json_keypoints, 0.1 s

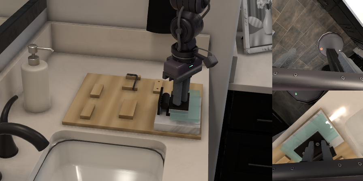R 236 -412 84, 0 0 -100, 96 29 0, 19. L 343 296 351, 0 0 -100, 0 -100 0, 110. Base. Camera 897 430 697, -46 -74 -49, -86 51 3
{"right": {"points": [236.9, -412.2, 203.5, 217.9, -418.0, 83.6, 254.8, -406.8, 83.5]}, "left": {"points": [343.3, 295.9, 470.5, 343.1, 231.0, 350.5, 343.1, 361.0, 350.6]}, "base": [0.0, 0.0, 0.000]}

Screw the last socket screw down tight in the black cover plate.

{"right": {"points": [236.6, -412.9, 201.8, 217.6, -418.5, 81.9, 254.5, -407.4, 81.7]}}
